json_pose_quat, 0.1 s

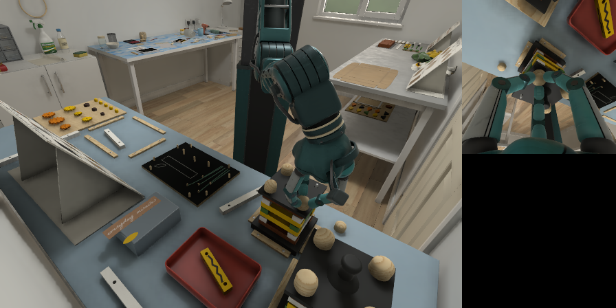R 538 153 160, -12 -4 -99, -36 -93 8, 17, tips 0 -16 153, 15 9 154, -15 9 153. Base. Camera 900 75 501, -80 -16 -58, -23 97 3
{"arm": {"position": [0.538, 0.153, 0.160], "rotation": [0.031, 0.981, -0.184, -0.054], "gripper": 0.017, "thumb": [0.000, -0.016, 0.153], "index": [0.015, 0.009, 0.154], "middle": [-0.015, 0.009, 0.153]}, "base": [0.000, 0.000, 0.000]}

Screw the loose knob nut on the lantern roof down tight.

{"arm": {"position": [0.537, 0.154, 0.158], "rotation": [0.041, 0.929, -0.366, -0.048], "gripper": 0.002, "thumb": [0.000, -0.014, 0.153], "index": [0.009, 0.005, 0.151], "middle": [-0.008, 0.004, 0.150]}}
